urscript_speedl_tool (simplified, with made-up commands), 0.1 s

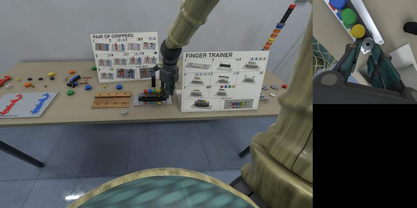R 60 433 507, 0 100 0, 73 0 68, 24. Base. Head -17 46. Camera 511, 0 72 70, 100 0 0

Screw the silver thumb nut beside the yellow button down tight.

speedl(in_tool([0.006, 0.042, 0.001, 0.01, 0.01, -2.12]), a=5)
rq_move(167)
set_base([0.000, 0.000, 0.00])
set_head([0.00, 0.00])
